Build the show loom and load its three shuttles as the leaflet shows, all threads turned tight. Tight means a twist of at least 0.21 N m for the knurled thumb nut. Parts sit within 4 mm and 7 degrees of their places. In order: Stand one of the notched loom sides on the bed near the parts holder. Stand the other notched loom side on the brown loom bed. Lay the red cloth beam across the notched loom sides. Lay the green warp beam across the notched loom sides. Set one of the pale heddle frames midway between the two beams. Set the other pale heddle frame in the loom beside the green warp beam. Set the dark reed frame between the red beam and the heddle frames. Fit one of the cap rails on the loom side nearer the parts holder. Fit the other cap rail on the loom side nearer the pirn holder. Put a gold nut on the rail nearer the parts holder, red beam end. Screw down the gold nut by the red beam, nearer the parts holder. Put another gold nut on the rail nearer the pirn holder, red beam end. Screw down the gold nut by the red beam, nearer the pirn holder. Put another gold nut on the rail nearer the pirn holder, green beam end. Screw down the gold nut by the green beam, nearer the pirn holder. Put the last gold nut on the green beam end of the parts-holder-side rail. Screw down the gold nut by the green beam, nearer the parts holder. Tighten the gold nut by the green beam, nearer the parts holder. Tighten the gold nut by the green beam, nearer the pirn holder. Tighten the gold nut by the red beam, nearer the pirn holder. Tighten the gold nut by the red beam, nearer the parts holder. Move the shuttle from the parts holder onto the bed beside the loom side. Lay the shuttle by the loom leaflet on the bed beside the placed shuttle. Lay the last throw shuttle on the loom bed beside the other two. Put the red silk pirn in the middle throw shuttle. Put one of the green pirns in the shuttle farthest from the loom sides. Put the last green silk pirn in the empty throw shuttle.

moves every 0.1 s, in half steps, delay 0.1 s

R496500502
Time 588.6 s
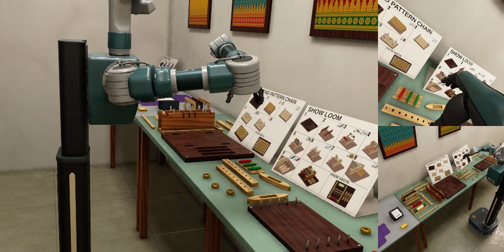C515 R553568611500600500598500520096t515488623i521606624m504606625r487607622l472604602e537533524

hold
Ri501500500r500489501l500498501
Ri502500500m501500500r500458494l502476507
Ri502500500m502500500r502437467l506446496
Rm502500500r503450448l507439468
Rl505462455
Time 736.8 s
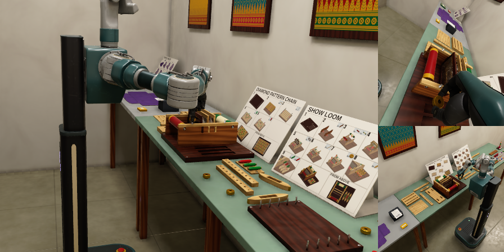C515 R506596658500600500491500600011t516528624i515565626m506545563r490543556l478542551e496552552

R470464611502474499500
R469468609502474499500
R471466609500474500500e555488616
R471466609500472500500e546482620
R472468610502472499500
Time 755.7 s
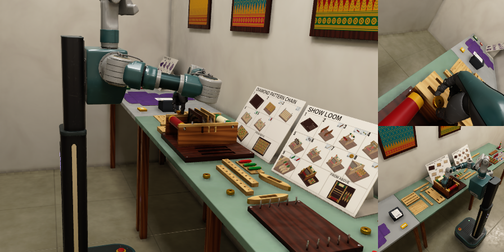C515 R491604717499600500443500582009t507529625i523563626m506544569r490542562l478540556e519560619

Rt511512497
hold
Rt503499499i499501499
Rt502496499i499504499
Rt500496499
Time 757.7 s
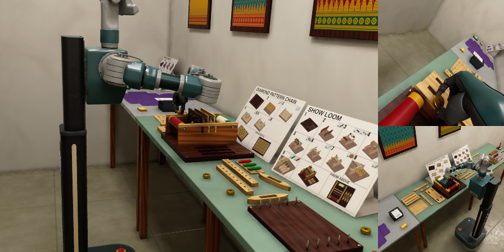C515 R491604717499600500443500582010t510529625i521563626m506544569r490542562l478540556e519560619

hold
Rt504499500i498501500
Rt502496500i498503500
Rt502495500i499504500
Rt497497500i502503500
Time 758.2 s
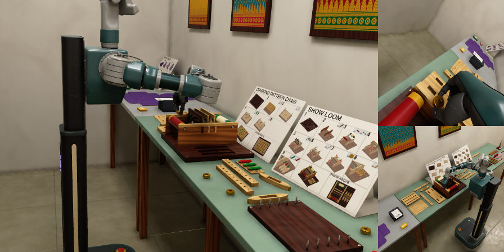C515 R491604717499600500443500582015t517526625i515567626m506544569r490542562l478540556e519560619

Rt490500500i509500500
Rt484505500i514496500
Rt485508500i514493500
Rt492509499i507492499
Rt502510499i500491499
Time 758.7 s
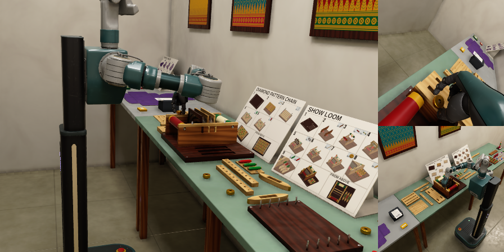C515 R491604717500600500444500583010t500529625i531564626m506544569r490542562l478540556e519560618

Rt508511499i494489498
Rt509510499i494489497
Rt510506500i495492498
Rt510506499i495493497
Rt511506499i494493497
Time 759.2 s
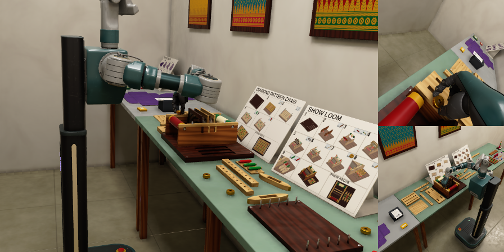C515 R491604717499600500443500583003t502534625i528559626m506544569r490542562l478540556e519560618

Rt511507498i493493496
Rt512508498i493492497
Rt512509497i493491497
Rt512510497i494490497
Rt510512497
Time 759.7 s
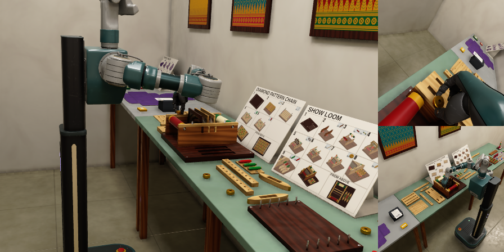C515 R491604717499600500443500582011t510529625i519564626m506544569r490542562l478540556e519560619

Rt508512497
Rt504498500i499502500
Rt502496500i499505500
Rt499496499i500504499
Rt493498499i506502499
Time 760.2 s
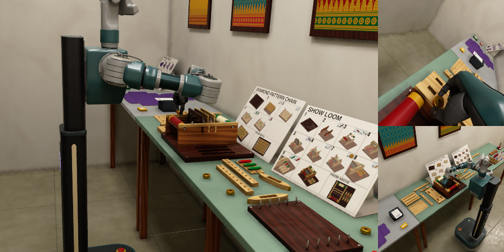C515 R491604717499600500443500582016t517525625i515568626m506544569r490542562l478540556e519560619

Rt486502500i512498500
Rt484507500i515494500
Rt489509500i511492500
Rt498510499i503491499
Rt506511499i496489498
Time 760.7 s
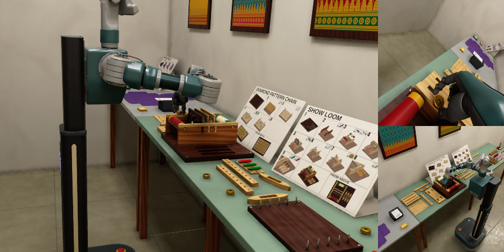C515 R491604717500600500444500583007t499531625i532562626m506544569r490542562l478540556e519560618

Rt509511499i493488497
Rt510507500i494492498
hold
Rt511507499i494492497
Rt512507498i494492496
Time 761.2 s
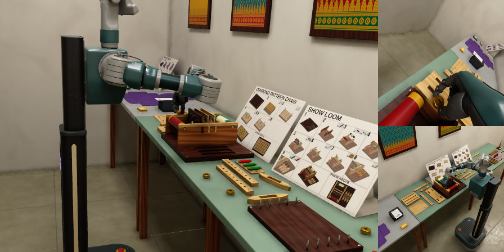C515 R491604717499600500443500582004t502533625i528560626m506544569r490542562l478540556e519560619

Rt513507497i493492496
Rt513509497i493491496
Rt512510497i493490497
R498500501t511512497i495489497
hold
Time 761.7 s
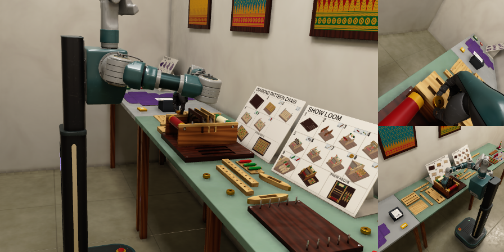C515 R491604717499600500443500582012t513528625i518565626m506544569r490542562l478540556e519560619

Rt503500500i498500500
Rt501496500i499503500
Ri499504500
Rt496497499i504502499
Rt488501500i510499500
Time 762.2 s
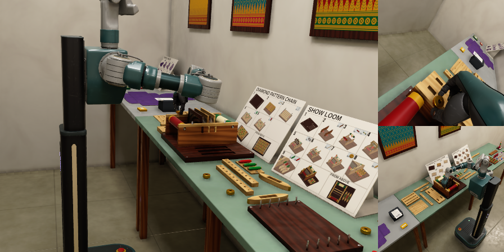C515 R491604717499600500443500582017t517525625i515568626m506544569r490542562l478540556e519560618

Rt484505500i515495500
Rt485508500i513493500
Rt494509499i506492499
Rt503511499i498490498
Rt509512499i493488497
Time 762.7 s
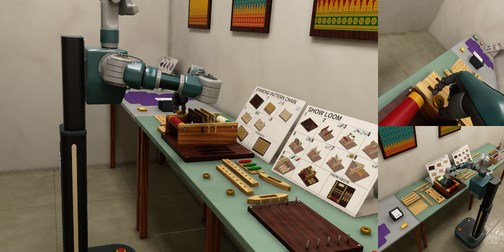C515 R491604717500600500444500583005t499533625i531560626m506544569r490542562l478540556e519560618

Rt510507500i494492498
Rt510506500
Rt510506499i495493497
Rt511507498i495493497
Rt511507498i493493497
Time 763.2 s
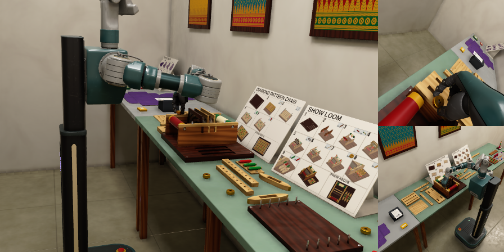C515 R491604717499600500443500582005t504533625i527560626m506544569r490542562l478540556e519560619

Rt512508498i493492497
Rt511509497i493491497
Rt511511497i495490497
hold
Rt504500500i497501500
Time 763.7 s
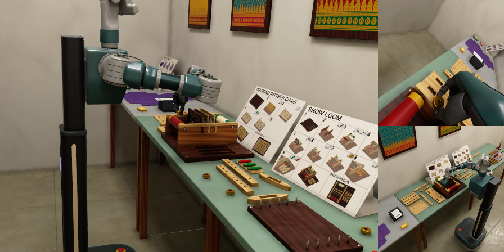C515 R491604718499600500443500582011t513528625i517564626m506544569r490542562l478540556e519560619

Rt503498500i498503500
Rt502496499i498505499
Rt499496499i501503499
Rt491498500i508501500
Rt485503500i514497500
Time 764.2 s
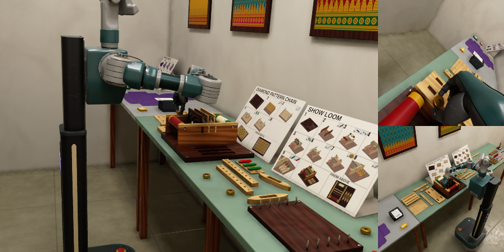C515 R491604717499600500443500583018t516524624i516569625m506544569r490542562l478540556e519560618

Rt484508500i515493500
Rt491509500i509492500
Rt500510500i501491499
Rt507511499i494489498
Rt509511499i493489497
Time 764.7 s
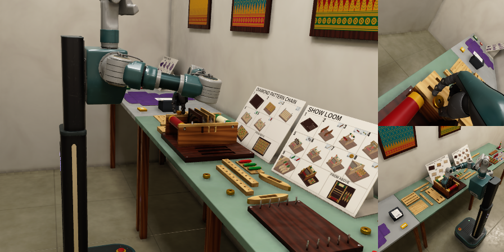C515 R491604717500600500444500583003t500534625i531559625m506544569r490542562l478540556e519560618

Rt510506500i495492498
Rt510506499i495493497
Rt511506499i495493497
Rt511507498i494493497
Rt511508498i493492497
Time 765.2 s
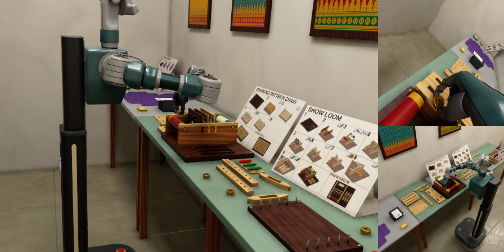C515 R491604717499600500443500582006t504532625i527560626m506544569r490542562l478540556e519560619

Rt512509497i493492496
Rt512510497i494491497
R498500501t511512497i496489497
hold
Rt504499500i498501500
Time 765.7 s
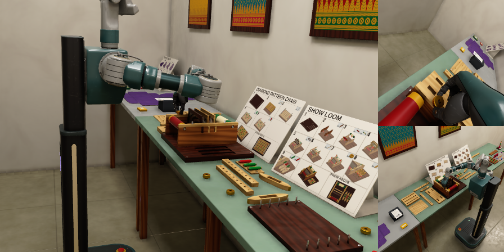C515 R491604717499600500443500582012t514528625i517565626m506544569r490542562l478540556e519560619

Rt502496499i498504499
Rt501496499
Rt494497499i504502499
Rt487501500i511499500
Rt484506500i516494500
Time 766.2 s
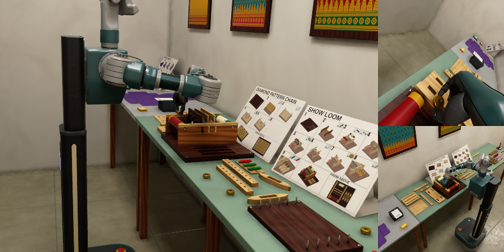C515 R491604717499600500443500583018t513524624i518569625m506544569r490542562l478540556e519560618

Rt488509500i512492500
Rt496509500i504491500
Rt504511500i496490499
Rt509511499i494489497
Rt510507500
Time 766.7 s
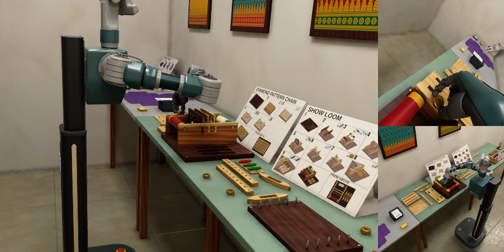C515 R491604717499600500444500583003t501534625i530559626m506544569r490542562l478540556e519560618

Rt510507499i495492497
Rt510507499i494493497
Rt511507498i493493497
Rt512507498i493492497
Rt513508497i493491496
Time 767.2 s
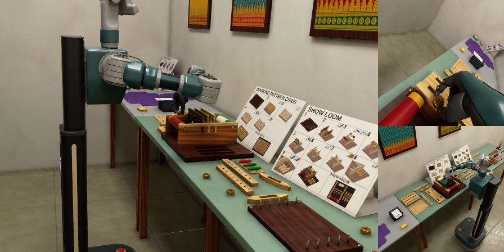C515 R491604717500600500443500582007t504531625i525562626m506544569r490542562l478540556e519560619

Rt512510497i493491496
Rt511511497i494489497
Rt510513497
Rt505501500i498500500
Rt502497499i500503499
